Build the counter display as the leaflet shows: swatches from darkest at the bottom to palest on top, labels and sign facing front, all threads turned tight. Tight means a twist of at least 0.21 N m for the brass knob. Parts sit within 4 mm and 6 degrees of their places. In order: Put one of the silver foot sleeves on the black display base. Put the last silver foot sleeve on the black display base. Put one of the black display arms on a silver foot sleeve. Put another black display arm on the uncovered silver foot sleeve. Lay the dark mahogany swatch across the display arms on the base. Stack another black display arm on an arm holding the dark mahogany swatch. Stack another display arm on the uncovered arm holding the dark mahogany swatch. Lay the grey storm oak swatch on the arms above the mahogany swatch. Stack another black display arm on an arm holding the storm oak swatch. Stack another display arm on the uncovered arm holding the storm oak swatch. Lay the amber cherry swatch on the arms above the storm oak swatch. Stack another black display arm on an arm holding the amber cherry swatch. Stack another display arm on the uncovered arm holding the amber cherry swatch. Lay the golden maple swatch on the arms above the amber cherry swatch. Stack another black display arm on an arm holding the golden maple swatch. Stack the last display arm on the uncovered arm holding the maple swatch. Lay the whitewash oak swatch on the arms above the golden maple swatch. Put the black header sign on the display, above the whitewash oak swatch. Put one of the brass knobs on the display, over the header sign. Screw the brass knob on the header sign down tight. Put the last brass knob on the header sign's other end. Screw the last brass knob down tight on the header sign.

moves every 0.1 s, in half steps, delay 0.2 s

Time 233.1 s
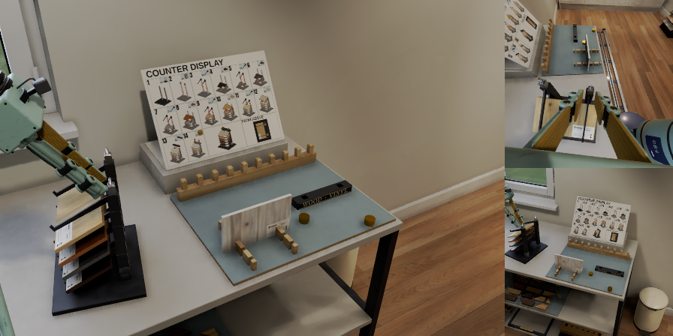C532 R422631445553583519532501405031e417481352

R561476532493498509496
R583500540493496512500
R592514541495496513497
R595522541496494512500
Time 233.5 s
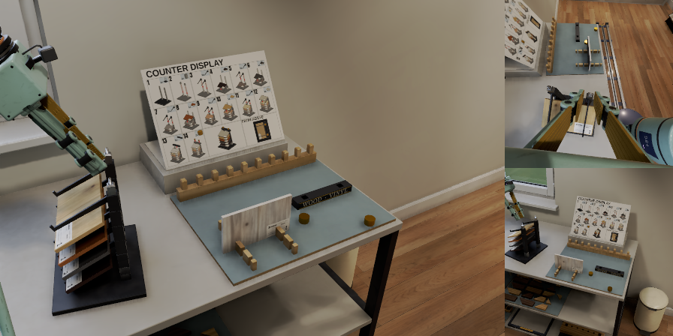C532 R426621447547587516534499406027e424479345

R594530543496494512497
R593532540496494512500
R592532541497494513500
R594532543496492515500
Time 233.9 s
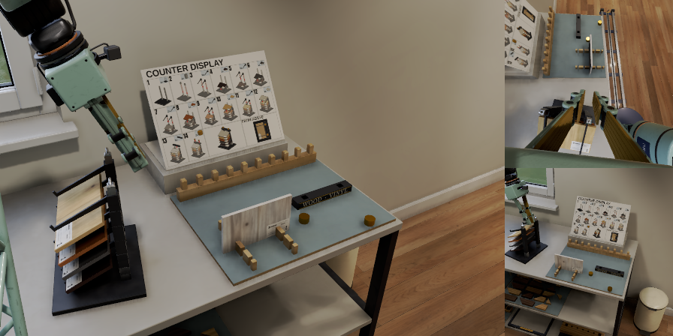C532 R445625456536592513537498407021e432480350

R596532542495492513500
R601536546495494513496
R601538546495494513500
R602540544495494513500
